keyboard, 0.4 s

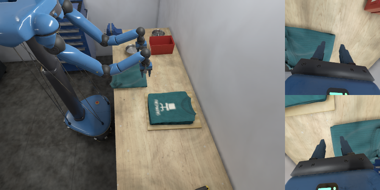R 54 969 899, 5 100 1, -99 5 -14, 48. L 17 969 1162, 5 100 1, 99 -5 14, 47. Base. Camera 1991, 2 81 58, 100 -3 0

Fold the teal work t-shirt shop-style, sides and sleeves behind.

R> a11 f31 s5 i1 l8 x3 L> a5 f30 s6 i1 l8 x8
